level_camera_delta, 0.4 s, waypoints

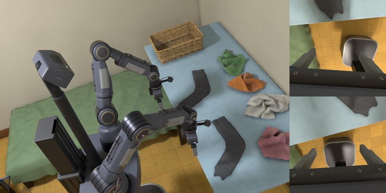R -38 1267 932, 0 100 0, 8 0 -100, 110. L -192 1275 1272, 0 100 0, 9 0 -100, 110. Base. Camera 2201, -15 68 71, 98 22 0

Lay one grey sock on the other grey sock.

R499499499 L499499499 B506505503
